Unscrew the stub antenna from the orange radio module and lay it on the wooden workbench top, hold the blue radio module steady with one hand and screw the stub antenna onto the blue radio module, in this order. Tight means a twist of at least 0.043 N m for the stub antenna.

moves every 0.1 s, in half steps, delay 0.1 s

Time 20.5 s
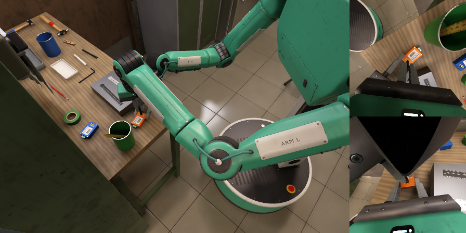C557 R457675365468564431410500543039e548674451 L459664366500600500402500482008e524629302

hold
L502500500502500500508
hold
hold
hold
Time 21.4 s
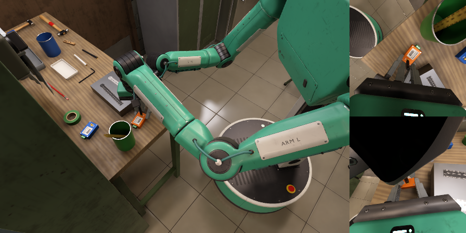C557 R457675364468564431409500542039e548674451 L459665366500600500400500507016e524628301

L502498499500614500500e492480490
L500498498498614500500
L502498499498616500500
L502496499499616498500
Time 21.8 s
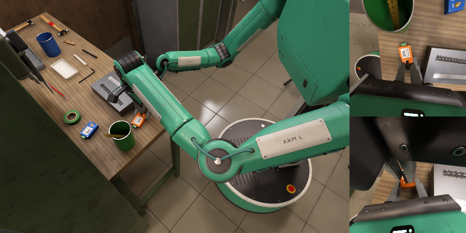C557 R457675364468564431409500543039e548674451 L459665366499600500441500581016e522622298

L502496499499616498500
L500498500500614500500e495484497
L502498499500614500500
L502498499499616498500
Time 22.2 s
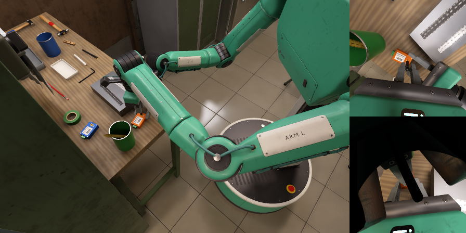C557 R457675364468564431409500542039e548674451 L459664366499600500525500597016e520617296

L502496500499616498500
L502498500500616500500
L500498498500616500500
L502498499499614498500e498490501
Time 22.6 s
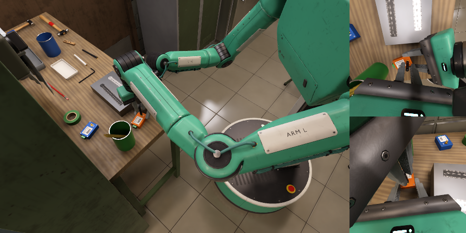C557 R457675364468564431409500542039e548674451 L459664366499600500591501542016e519613294

L502498500499614498500
L502496500498616500500
L502496499498616500500
L502498499499614498500
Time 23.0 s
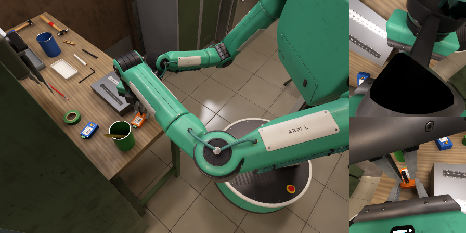C557 R457675364468564431409500542039e548674451 L459664366499600500590500457016e518609294

L500498498499614498500
L502498499498616500500
L502498499500590500491
L502496500500542500500
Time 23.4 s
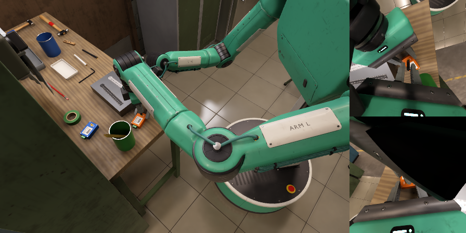C557 R457675364468564431409500542039e548674451 L459665366499600500525500403016e518606293

L502498500
hold
L502498500500474500500e503512503
L502498500502426500500
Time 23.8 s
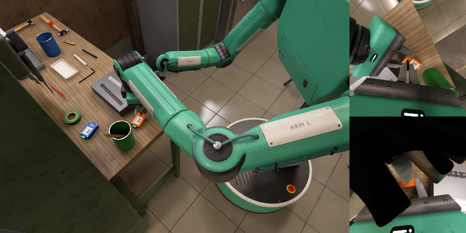C557 R457675365468564430410500543039e548674451 L459664366499600500506500400007e518605293

L502498500502394500500
L502498500501386502500
L502498500501384502500
L502498500503382503500
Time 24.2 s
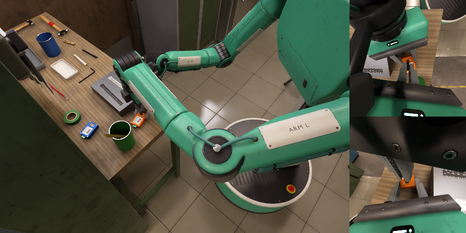C557 R457675365468564431410500543039e548674451 L459664366500600499568500427007e518608293

L501498502503384503500
L501498502503384503500e504522507
L501498502503384503500
L502498500503384503500
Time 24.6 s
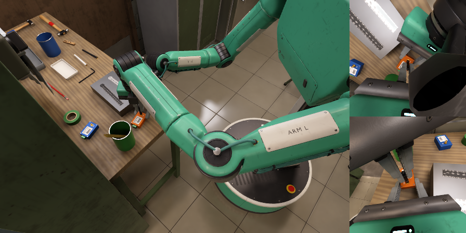C557 R457675365467564431410500543039e548674451 L459664366500600499600500506008e519611294

L502498500501384502500
L501498502501384502500
L501498502503384503500
L501498502503384503500e506526510
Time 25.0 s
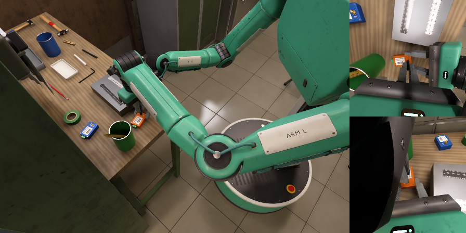C557 R457675365467564431410500543039e548674451 L460664366500600499559500581008e520615295

L502498500501384502500
L500498500501384502500
L500498500501382502500
L502498500501382502500e506528518
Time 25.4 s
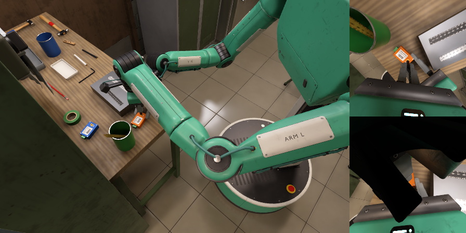C557 R457675365467564431410500543039e548674451 L460664366500600500476500597008e521619297

L502500500501384502500
L502498500501384502500
L502498500501384502500
L502498500501384502500
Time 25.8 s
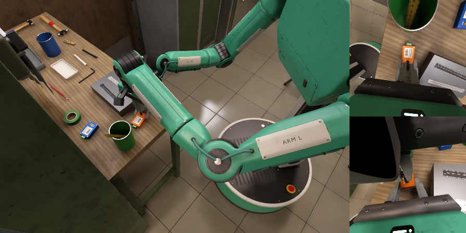C557 R457675365468564431409500543039e548674451 L459664366500600500409500542008e523625299

L502500500501412502500
L502500500500458502500
hold
hold
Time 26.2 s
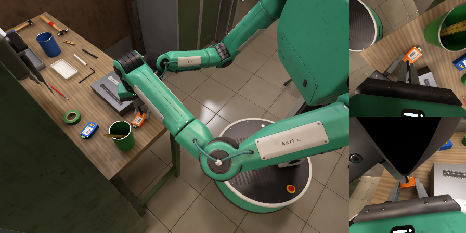C557 R457675365467564431410500543039e548674451 L459664366500600500402499481008e524629302

L502500500502500500508
hold
hold
hold
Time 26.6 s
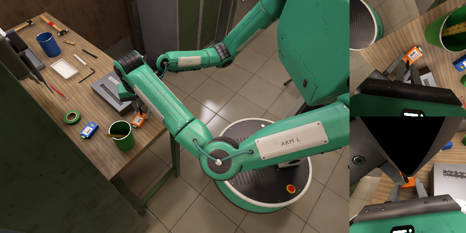C557 R457675364468564431409500542039e548674451 L459664366500600500402500480016e524629302

L502496499500510500500
L502496499500550500500e496492499
L502498499498592500500
L502498499498612500500
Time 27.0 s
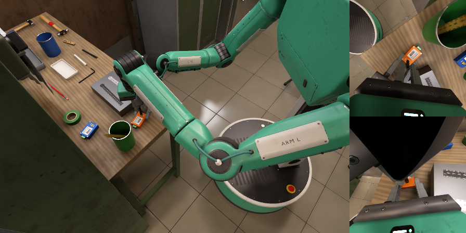C557 R457675364468564431409500542039e548674451 L459664366500600500400500497016e524628301

L500496498500614500500
L500498498500614498500
L500498498499616498500
L502498500498616500500e493480496
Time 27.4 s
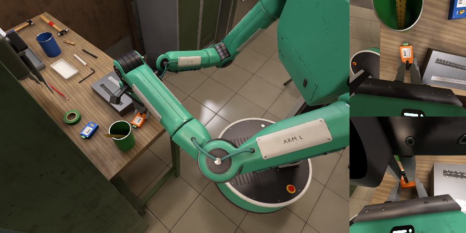C557 R457675364468564431409500543039e548674451 L459664366500600500432500574016e522622298

L502496500500616500500
L502496499500614500500
L500496498498614500500
L502498499498616500500
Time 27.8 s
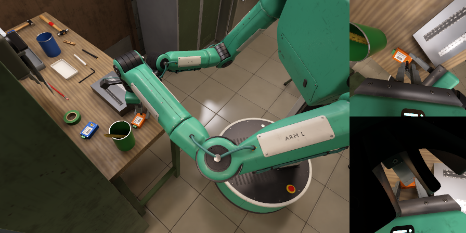C557 R457675364468564431409500542039e548674451 L459664366499600500514500599016e520617296

L502498500499616498500e496486499
L502498499499614498500
L502498500500614498500
L502496499500616500500
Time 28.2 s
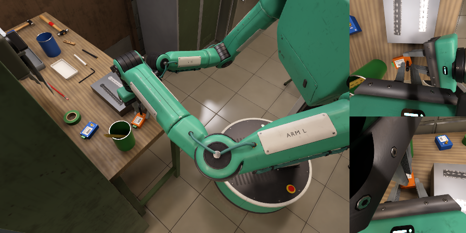C557 R457675364468564431409500543039e548674451 L459664366500600500585500552016e519613295

L502498499498616500500
L502496500498616500500
L502498500499616498500
L502498499499614498500e497490503
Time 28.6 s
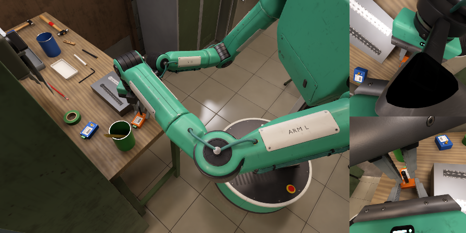C557 R457675364468564431409500543039e548674451 L459664366499600500595501467016e518609294

L500498498498614500500
L502498499498616500500
L502498499499608498491
L502498500500566498500
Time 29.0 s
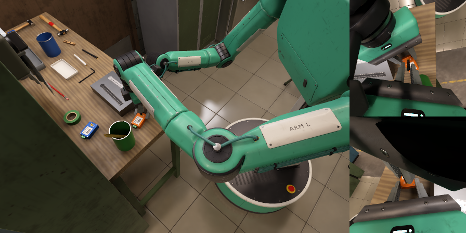C557 R457675364468564431409500543039e548674451 L459664366499600500535500406016e518606293

L502498500500522500500
hold
L502498500500492500500
L502498500502452500500
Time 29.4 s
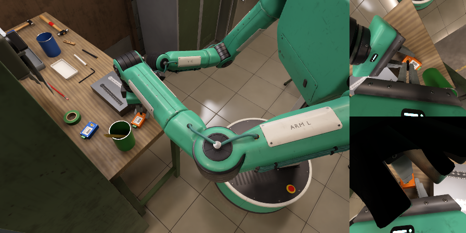C557 R457675365467564431410500543039e548674451 L459664366500600500506500400008e518605293

L502498500501406502500e503518505
L502498500501386502500
L502498500503384503500
L502498500503384503500
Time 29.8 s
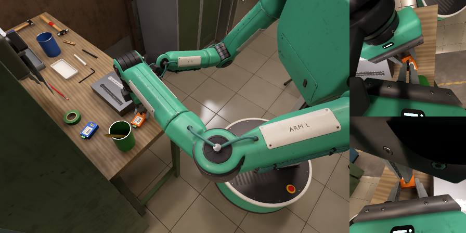C557 R457675365467564431410500543039e548674451 L459664366500600499560500420008e518607293

L502498500504384501500
L501498502504384501500
L501498502501382502500
L501498502501384502500e504524509
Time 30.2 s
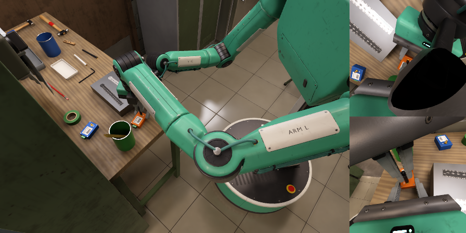C557 R457675365467564431410500543039e548674451 L459664366500600500600500495008e519610294

L502498500503384503500
L502498500503384503500
L502498500501384502500
L501498502501384502500
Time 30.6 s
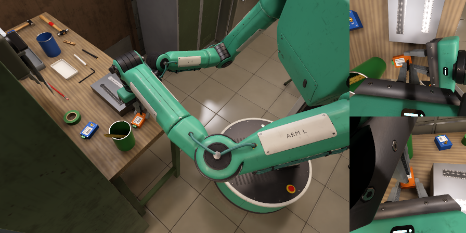C557 R457675365467564431410500543039e548674451 L460664366500600500567500574008e520614295

L501498502501384502500
L500498500501384502500e507526512
L500498500501384502500
L502498500501384502500
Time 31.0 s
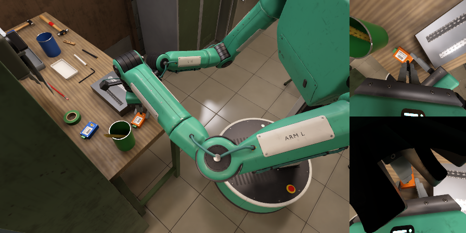C557 R457675365467564431410500543039e548674451 L459664366500600500486500599008e521619296

L502498500501384504500
L502498500501384502500
L502498500501386502500
L502498500501386502500e509530521
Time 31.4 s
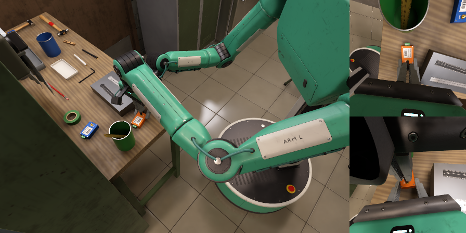C557 R457675365467564431410500543039e548674451 L459664366500600500414500552008e522624298

L502498500501392502500
L502500500502432500500
hold
hold
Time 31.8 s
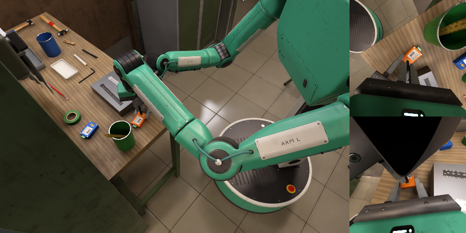C557 R457675365467564431409500543039e548674451 L459664366500600500402500482008e524629302

hold
L502498500500500502508
hold
L502498500502500500500
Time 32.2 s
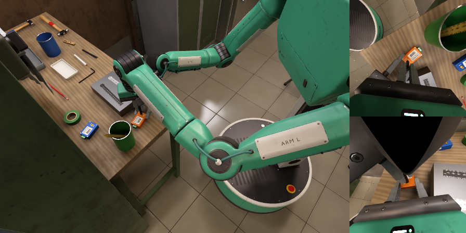C557 R457675365468564431409500543039e548674451 L459664366500600499402500481016e524629302

hold
L502498499500526500500
L502498499498574500500
L502498499498604500500
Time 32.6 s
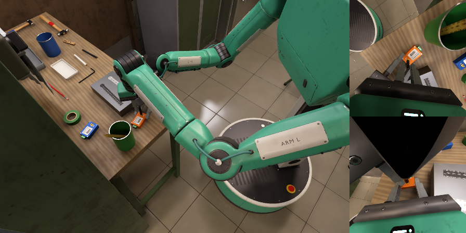C557 R457675364468564431409500542039e548674451 L459664366500600500401500489016e524628301

L500498498500614500500
L500498498500616498500
L500496498499614498500
L502496499498614500500e493480494
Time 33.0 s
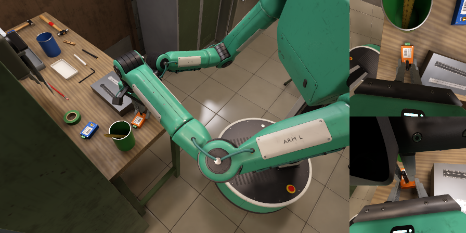C557 R457675364468564431409500543039e548674451 L459664366500600500425500566016e522622298

L502498499500616500500
L502498500500616498500
L500496498498614500500
L502498499498614500500
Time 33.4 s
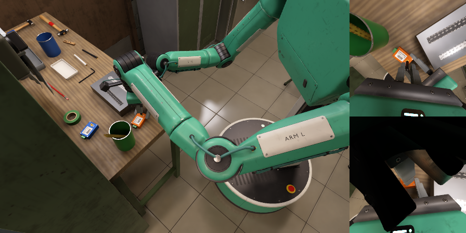C557 R457675364468564431409500543039e548674451 L459664366500600500503500600016e520617296

L502498499500616500500
L502498499500616498500e496488499
L502496500498616500500
L502498500498616500500
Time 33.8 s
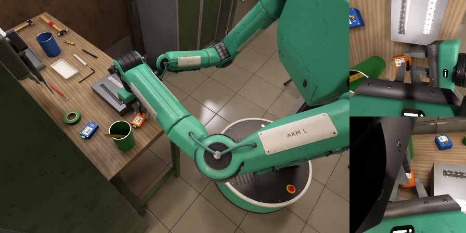C557 R457675364468564431409500543039e548674451 L459664366500600500579500561016e519613294

L502498499499614498500
L502496499499614498500
L502496500498616500500
L502498500500616500500e498492501
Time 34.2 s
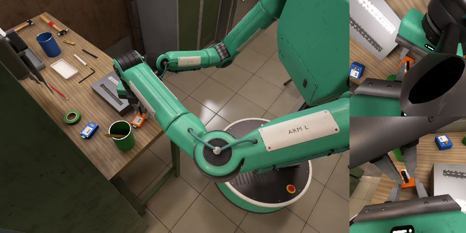C557 R457675364468564431409500543039e548674451 L459664366500600500598500478016e518609294

L500498498499614498500
L502498499499614498500
L502498500498616500500
L502498499500590500491
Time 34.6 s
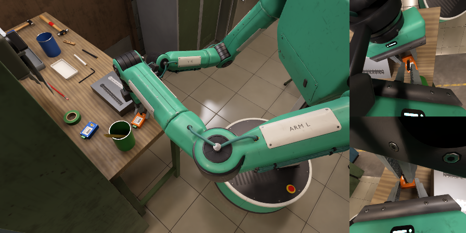C557 R457675364468564431409500543039e548674451 L459664366500600500546500411016e518606293

L502496499500542500500
L502498500500510500500
hold
L502498500500474500500
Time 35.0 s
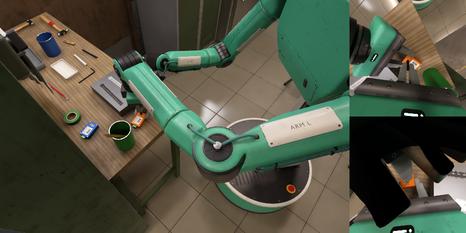C557 R457675365468564431410500543039e548674451 L459664366499600500506500400008e518605293

L502498500502426500500
L502498500501394502500e503520505
L502498500501386502500
L502498500504384501500
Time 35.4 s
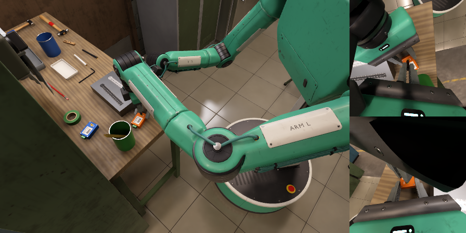C557 R457675365468564431410500543039e548674451 L459664366500600499551500414008e518606293

L502498500504384501500
L502498500501384502500
L501498502501384502500
L501498502503384503500
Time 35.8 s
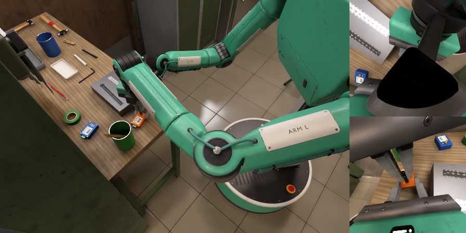C557 R457675365467564431410500543039e548674451 L459664366500600499599500484008e518609294

L501498502503384503500
L502498500503384503500e504524507
L502498500501384502500
L501498502501384502500
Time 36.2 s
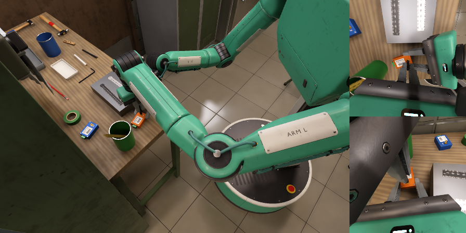C557 R457675365467564431410500543039e548674451 L460664366500600500575500566008e519613294

L500498502501384502500
L502498500501384502500
L502498500501384504500e507528512
L500498500501386504500
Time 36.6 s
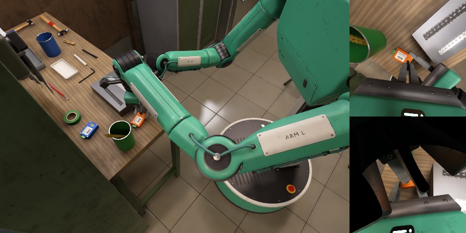C557 R457675365467564431410500543039e548674451 L460664366500600500496500600008e520617296

L500500500501386502500
L502500500501384502500
L502498500501384502500
L502498500501384502500
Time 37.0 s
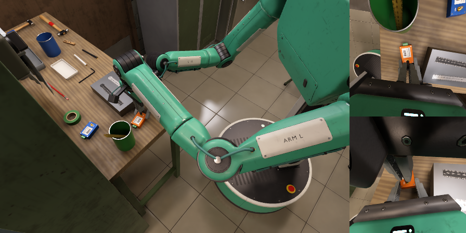C557 R457675365468564431410500543039e548674451 L459664366500600500421500561008e522623298

L502500500501384502500
L502500500501410502500e508526516
L502500500501458502500
L502500500502490500500
